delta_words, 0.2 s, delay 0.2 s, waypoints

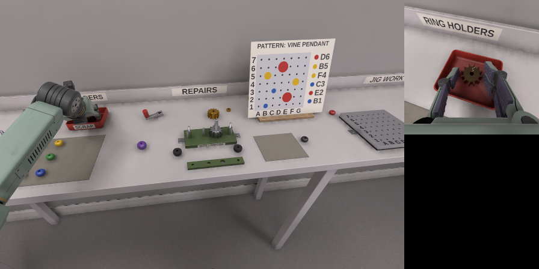R -420 407 578, -30 67 68, 91 0 41, 52. Camera 441, 0 66 76, 100 0 0

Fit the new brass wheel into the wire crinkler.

R right 1 up 18 away 1 tipaway 0 close 1
